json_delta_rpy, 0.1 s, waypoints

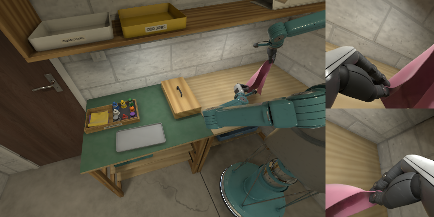R 497 -110 1101, -22 -20 -95, 68 -73 -1, 0, tips 16 42 125, 22 51 126, 4 46 124. L 478 -2 934, 22 -92 -31, -98 -21 -6, 0, tips 13 -40 125, 21 -49 125, 5 -49 126. Base. Camera -118 705 1609, 65 -13 -75, -26 -96 -6

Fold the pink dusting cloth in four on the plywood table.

{"right": {"position": {"x": 5.7, "y": -3.0, "z": -3.2}, "rotation": {"roll": 3.4, "pitch": -3.6, "yaw": 5.9}, "thumb": {"thumb_x": 2.2, "thumb_y": 25.5, "thumb_z": -11.2}, "index": {"index_x": -3.4, "index_y": -17.6, "index_z": -8.1}, "middle": {"middle_x": 1.1, "middle_y": -5.3, "middle_z": -2.6}}, "left": {"position": {"x": 11.5, "y": 8.3, "z": 4.2}, "rotation": {"roll": 0.6, "pitch": 1.4, "yaw": -11.0}, "thumb": {"thumb_x": 4.5, "thumb_y": -26.9, "thumb_z": -11.9}, "index": {"index_x": -2.3, "index_y": 16.4, "index_z": -8.2}, "middle": {"middle_x": 0.2, "middle_y": 9.4, "middle_z": -5.2}}, "base": {"forward": 0.0, "left": -0.4, "turn_left": 0.0}}
